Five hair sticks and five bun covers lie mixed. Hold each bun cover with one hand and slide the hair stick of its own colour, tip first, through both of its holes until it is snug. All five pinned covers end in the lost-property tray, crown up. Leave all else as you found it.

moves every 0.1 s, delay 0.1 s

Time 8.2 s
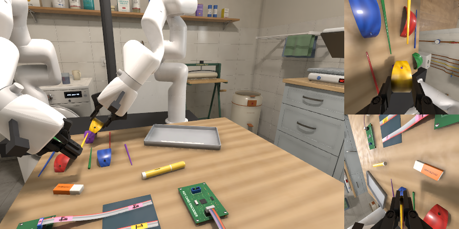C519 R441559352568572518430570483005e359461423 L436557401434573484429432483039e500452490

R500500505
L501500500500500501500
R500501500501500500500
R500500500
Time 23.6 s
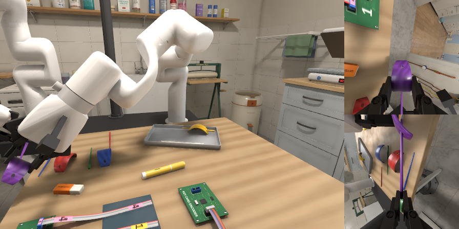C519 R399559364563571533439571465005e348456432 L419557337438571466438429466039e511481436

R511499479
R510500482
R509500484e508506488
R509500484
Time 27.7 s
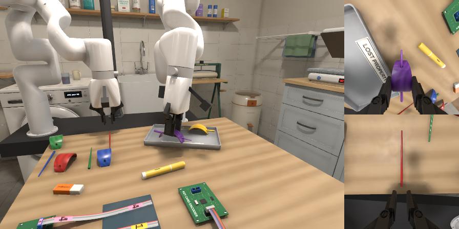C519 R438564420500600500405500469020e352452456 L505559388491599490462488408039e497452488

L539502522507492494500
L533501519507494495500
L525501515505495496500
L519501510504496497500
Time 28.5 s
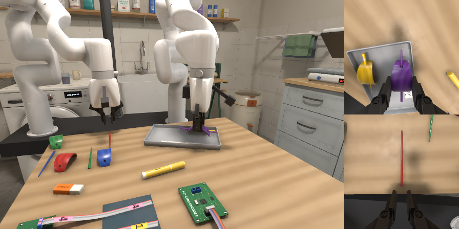C519 R438564420501600500405501469020e352452456 L522559398499600501473500404039e496452489

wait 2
R500508500500500501500 L500507500
R500516500 L500514500
R500521500 L500520500
R500520500 L500517499500501499500
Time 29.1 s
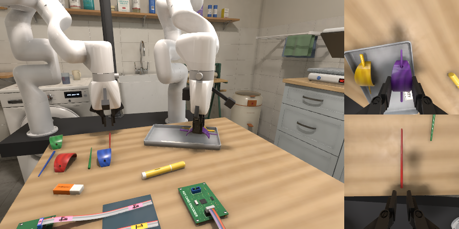C519 R438568420499600500405499469020e354452453 L522563398499600501473501404039e499452487

R500517501 L499514500
R499512500 L500510500
R500505500 L500505500
R500503500
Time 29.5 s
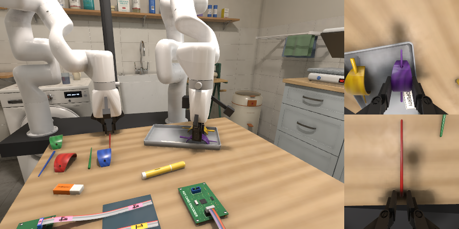C519 R438574420500600500405500469020e357453450 L522569397500600501472501404039e503452485

hold
hold
hold
R500500500500500500480 L500500500500500500510
L500500500500499500508
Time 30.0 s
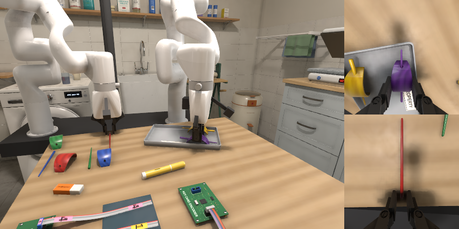C519 R438574420500600500405500469020e357453450 L522569397500600501472501404039e502452485

hold
L500500500500500500500
hold
hold
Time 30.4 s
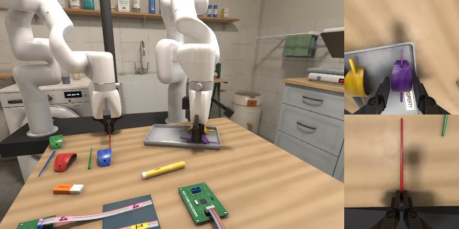C519 R438574420500600500405500469005e357453450 L522569398500600501472501404047e502452485

R500493500 L498494499500501500507
R500482500 L495482498500502500500
R496472498501500497500 L482477494499506500500
R488468496502501493500 L464484489500513500500e488500504
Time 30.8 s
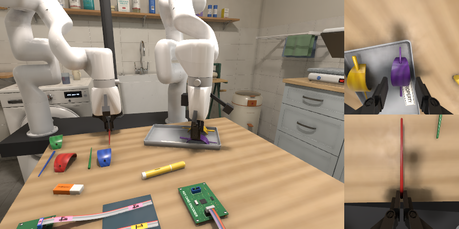C519 R437568420501600500405501469005e353452455 L519563396500600500469500405054e499452488

R478474492503502489500 L449495486501518500500
R471485491504502485500 L445498482500520500500
R468496490505502484500 L446501483500520500500
R467498488505502482500 L444501482500520500500
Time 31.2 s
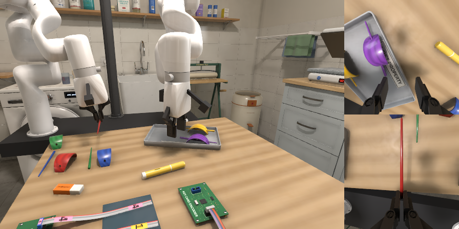C519 R426560416521598505406521472005e338453469 L497562390500600501444501417054e501452484

R468498488505502482500 L445501483500520500500
R467499489505502483500 L446501483500520500500
R467499489505502483500 L443500482499520501500
R468498489504501483500 L446501483500519501500
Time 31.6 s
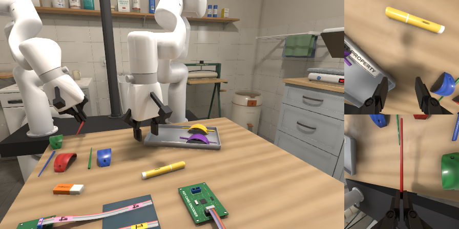C519 R413560412545589511414546477005e325456475 L474562382500600501423501437054e509455471

R469498490504501483500 L446501483500520500500
R470498491504502484500 L444501483499520500500
R475498492504502486500 L446501483499520500500e497522460
R480498493503501489500 L445501483500520500500
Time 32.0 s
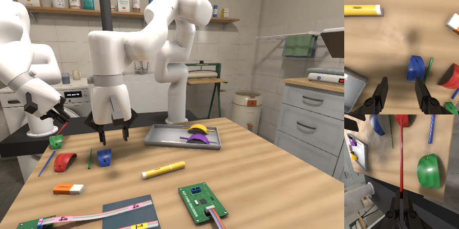C519 R401559408565575514427566482005e318460480 L452562375500600500408500461054e511463455

R487499495502500493500 L445501482500520500500
L447501484499519500500
L454500486499517500500
R500500500 L464500489499513500500
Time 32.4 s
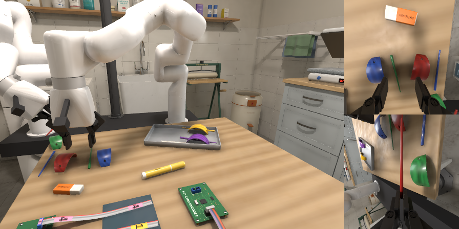C519 R398558406569571515431571483005e318460480 L428563367500600501400500490054e503474441

L477500493499508500500
L491500496
hold
hold
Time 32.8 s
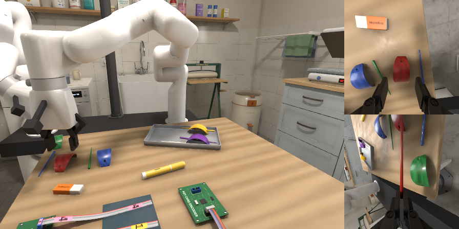C519 R397558406569571515431571483005e318460480 L424563366501600500400501495054e499478438

hold
L500505500
L500511500500501501500
L500515501
L501513500
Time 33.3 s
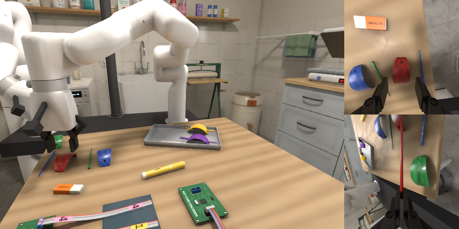C519 R397558406569571515431571483005e318460480 L424566366500600500400500496054e499478437

L500509500e502505496
L500507500
L500504500
hold
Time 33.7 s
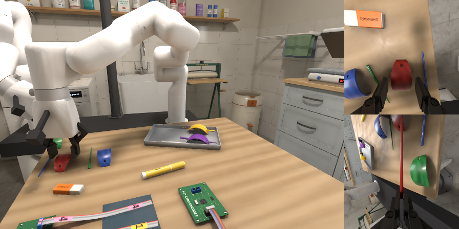C519 R397558406569571515431571483005e318460480 L424569366500600500400500496054e500480436

hold
hold
L500500499500500500460
L500500500500500500460
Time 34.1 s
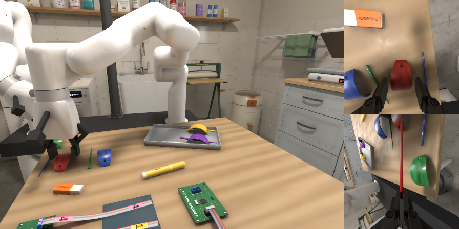C519 R397558406569571515431571483005e318460480 L424570366500600500400500496054e500480436

L500500500500500500460
L500500500500500500461
hold
hold
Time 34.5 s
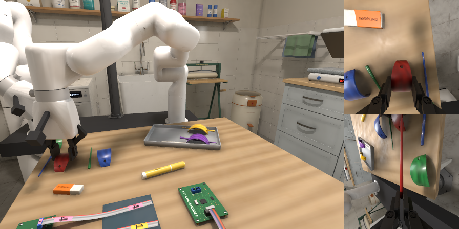C519 R397558406569571515431571483005e318460480 L424570366500600500400500496039e500480436

L500494500
L500483500
L499472498499499503500
L496470496499498508500
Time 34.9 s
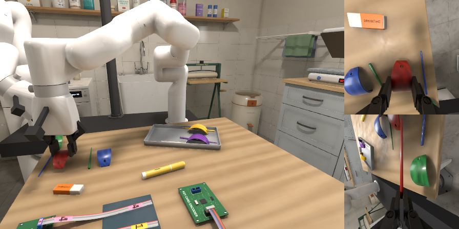C519 R397558406569571515431571483005e318460480 L424563366498600499400498495039e500478438

L495478494499497513500
L493490493499496516500
L493499493498496517500
L492501492498496518500
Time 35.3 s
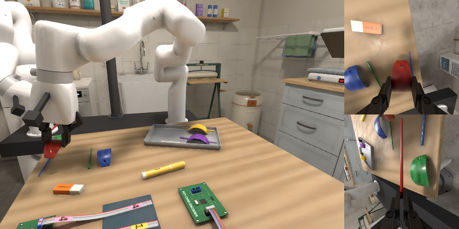C519 R397558406569571515431571483005e318460480 L421558363478598496403478491039e507476440

R501500496 L492500492497496519500e525506497
R502501489 L492500493498496519500e526509495
R503500484 L493500492498496519500e525511495
R504500484 L492500492498496518500e522514494
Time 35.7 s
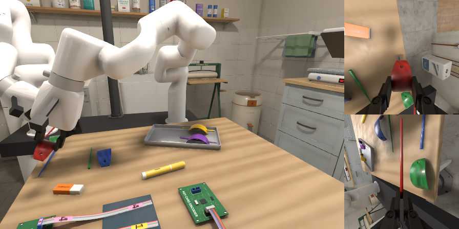C519 R398559403569571515431571483005e320458475 L418557359454589491412454486039e517479438

R503500488 L492500493497496518500
L493499492497496517500
L494500494498497515500
L495500495499497512500
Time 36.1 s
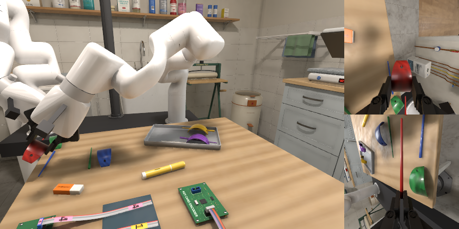C519 R399559400569571515431571483005e323456471 L415557356436575485426434484039e525485436

L497501497499498508500
hold
hold
hold
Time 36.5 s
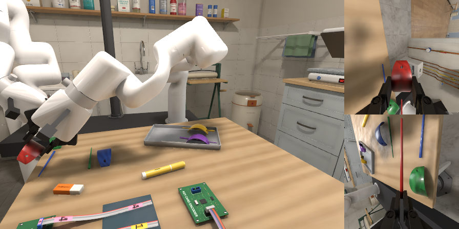C519 R399559400569571515431571483005e322456471 L415557356431571483431429484039e527488435

hold
R501500493 L500500500
R502500486500499500500
R503500484
R503500487
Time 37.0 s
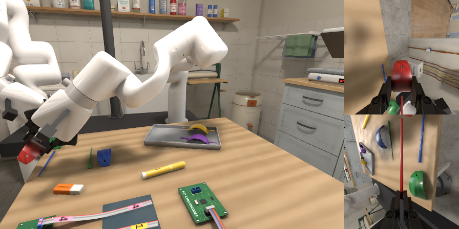C519 R400559395569571516431571483005e326454466 L415557356431571483431429484039e527488435

R503500488
R503500486
R504500483
R505500479
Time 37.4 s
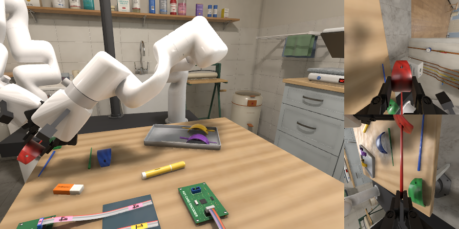C519 R401559390569571515431571483005e330453460 L415557356431571483431429484039e527488435

R506500477
R506500476
R504499479
R504500482
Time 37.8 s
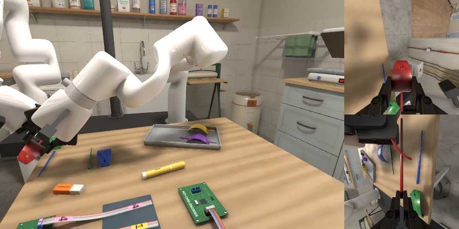C519 R403558380569571516431571482005e338452452 L415557356431571483431429484039e527488435

R504500483
R505500480
R505500480
R505500481
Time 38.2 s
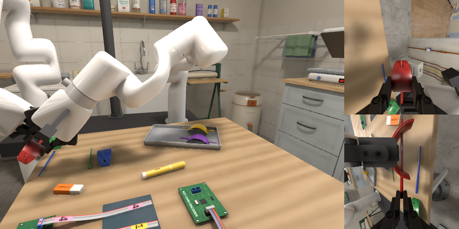C519 R405559372569571516431570482005e344452446 L415557356431571483431429484039e527488435

R503500485
R502499488
R501499492
R500499495
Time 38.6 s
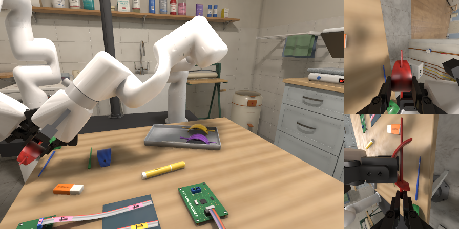C519 R407559368569571517432571482005e348453442 L415557354432571482431429483039e527488435

hold
hold
R498499503
R496499508499501500514
R497499508
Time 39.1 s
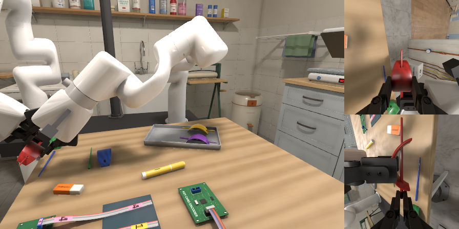C519 R406559369569571516431571483005e346452444 L415557355431571483431429484039e527488435

hold
hold
R498499500
R491493498500500502500 L502500502501499500500
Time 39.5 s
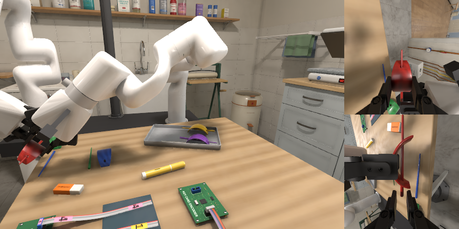C519 R406558371569571515431571482020e345452445 L415557356431571483431429484039e527488435

R484487495499499504500 L507500504501498499500
R487491489497498510500 L514500507502496497500
R496501486496498516500 L519499510503494496500
R505507485495497519500 L527499515505492495500
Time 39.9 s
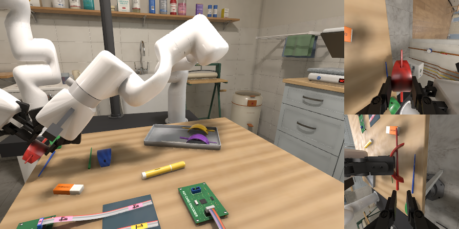C519 R401555368562578514425563480020e344452447 L418557358434573482430431479039e528483439

R507509484494497519500 L534499519506491494500
R513510484494497520500 L541499523507488493500
R519510486495497520500 L545500526508487492500e507470539
R528509489495497520500 L548500528509486491500e505471543
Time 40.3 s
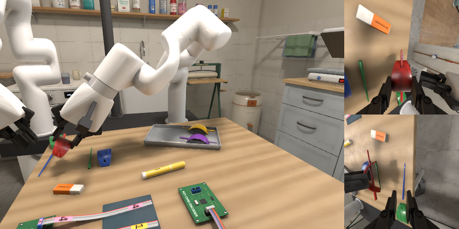C519 R405559361538592510412539473020e351453442 L433557366444580479429440462039e531470453

R534508491494497519500 L550501528510486491500e502473545
R546507497495497516500 L550500529510486491500e499476547
R554506501496498513500 L550501529509485491500e498480545
R556505504497499511500 L551502530510485490500e498484544
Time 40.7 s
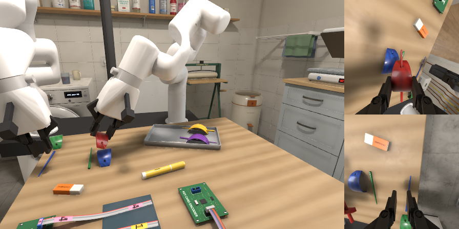C519 R420562358514599504407514467020e364457437 L454557378458588479433454441039e531460472

R554504505497499509500 L550503530510486490500e501490541
R542503503497499507500 L550502528510486491500
R531503503498499505500e524512498 L550502529510486491500
R517500501 L550501529510486490500
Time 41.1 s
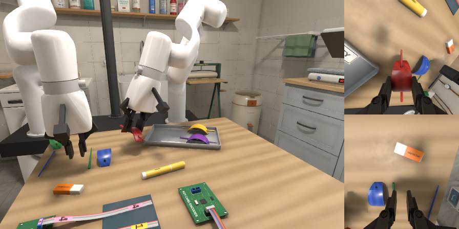C519 R440564360501600500406501465020e376462435 L475558390474595483443471423039e533457488

R506501500500500501500 L550502529510485490500
L549501528509485491500
L546502526509487491500
L540501522507489492500
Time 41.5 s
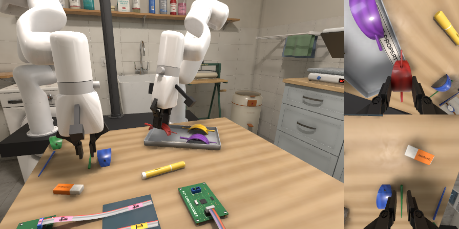C519 R443564360499600500406500465020e378463434 L495559403489599491459488410039e536459501

L534501519506490493500
L527500515505492495500
L519499510504495496500
L511499505502497497500
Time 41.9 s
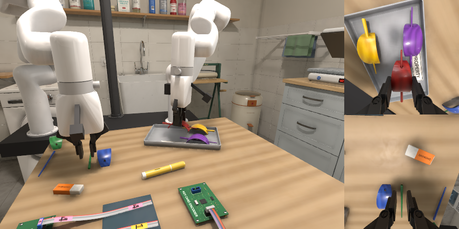C519 R443564360500600500406500465020e378463434 L508560410498600499470498405039e537460507

hold
hold
hold
R500507500 L500507500
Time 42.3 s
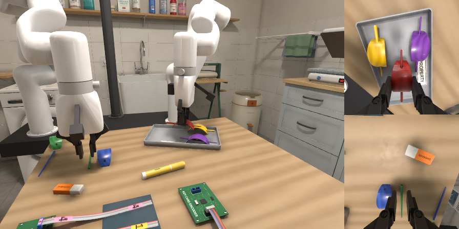C519 R443564360500600500406500465020e378463435 L510560411500600500472500404039e536460507

R500515500 L500514500e492495492
R499522500 L499519500
R499520500 L500516499500500500500
R500516500 L500513500
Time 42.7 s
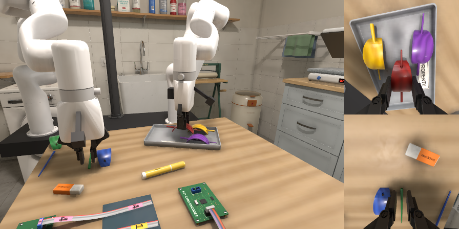C519 R443571360500600500406500465020e380465433 L510566411500600501472501404039e533458503

R500512501 L500509500
R501505500 L500505500
R500503500 L500503500
hold
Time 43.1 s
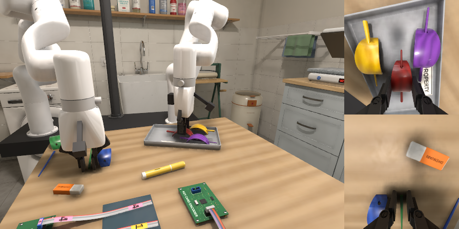C519 R443574360500600500406500465020e381466432 L510569411500600501472501404039e532457501

hold
hold
R500500500500500500480 L500500500500500500510
L500500500500500500508
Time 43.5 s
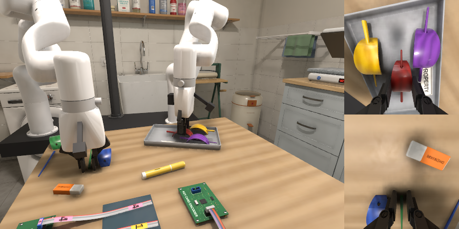C519 R443574360500600500406500465020e381466432 L510569411500600501472501404039e532457501

hold
L500500500
hold
hold
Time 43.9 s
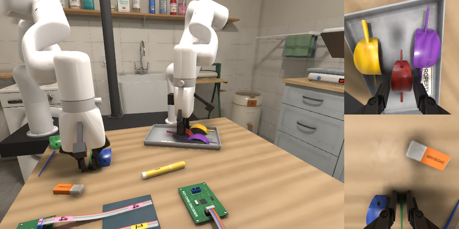C519 R443574360500600500406500465011e381466432 L510569411500600501472501404047e532457501

hold
hold
hold
hold
R500493500 L498494500500501500507
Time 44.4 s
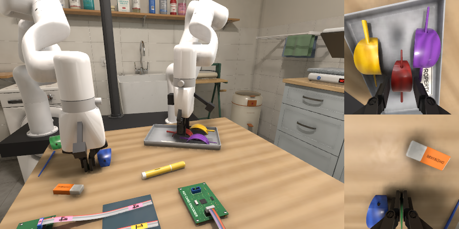C519 R443574360500600500406500465005e381466432 L510569411500600501472501404047e532457501

R500482500 L495483499
R498471495500500497500 L483478497499503500500
R494468488502501493500 L465485496500507500500
R488474479504502489500 L450493494501511500500
